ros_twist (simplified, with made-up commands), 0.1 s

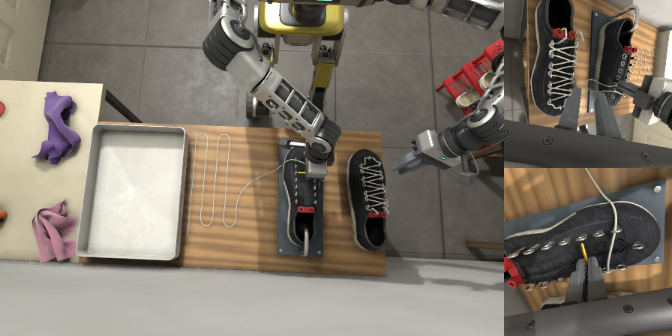R 524 19 954, 23 0 -97, -97 0 -23, 3. L 525 223 1074, 29 -50 -81, -17 -86 48, 20. Base. Camera 687 -129 1866, -18 -2 -98, -5 100 -1

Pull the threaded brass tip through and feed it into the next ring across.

right_twist: {linear: {x: 0.001, y: -0.010, z: -0.010}, angular: {x: 0.00, y: 0.00, z: 0.00}}
right_gripper: {position: 0.000}
left_twist: {linear: {x: 0.000, y: 0.000, z: 0.000}, angular: {x: 0.00, y: 0.00, z: 0.00}}
left_gripper: {position: 0.020}
cmd_vel: {linear: {x: 0.000, y: 0.000}, angular: {z: 0.00}}
